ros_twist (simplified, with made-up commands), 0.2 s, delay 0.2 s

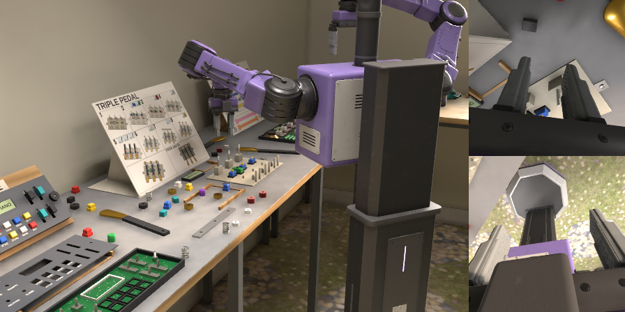R 334 -131 386, 0 0 -100, 0 -100 0, 94. L 564 202 93, -8 1 -100, -11 -99 0, 37. Base. Camera -1207 917 597, 88 -37 -30, -39 -92 0

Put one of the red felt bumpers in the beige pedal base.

right_twist: {linear: {x: 0.000, y: 0.000, z: 0.000}, angular: {x: 0.00, y: 0.00, z: 0.00}}
right_gripper: {position: 0.094}
left_twist: {linear: {x: 0.066, y: -0.012, z: -0.059}, angular: {x: 0.00, y: -0.05, z: 0.28}}
left_gripper: {position: 0.037}
cmd_vel: {linear: {x: 0.000, y: 0.000}, angular: {z: 0.00}}
